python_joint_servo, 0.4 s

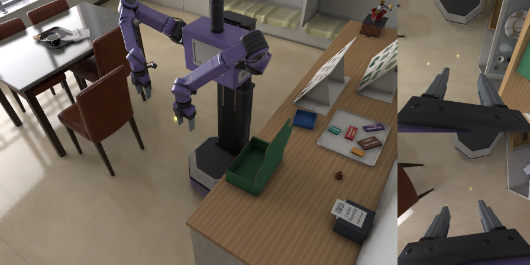R joints 142 51 38 127 -47 -79 80, 401 -212 188, 1 1 -100, 0 100 1, 59. L joints 142 22 36 114 -31 -63 71, 440 123 188, 0 0 -100, -1 100 0, 59. Torso joints 740. Base. Camera 1152 886 1174, -51 -49 -71, -65 76 -6
right.servo_j([2.474, 0.895, 0.662, 2.214, -0.818, -1.381, 1.392])
right.gripper.move(0.059)
left.servo_j([2.477, 0.382, 0.632, 1.985, -0.543, -1.095, 1.242])
left.gripper.move(0.059)
torso.move(0.740)
base.move(0.000, 0.000, 0.000)

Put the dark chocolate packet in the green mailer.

right.servo_j([2.470, 0.888, 0.666, 2.210, -0.815, -1.380, 1.392])
left.servo_j([2.476, 0.386, 0.630, 1.987, -0.545, -1.095, 1.239])
base.move(0.000, 0.000, 0.084)
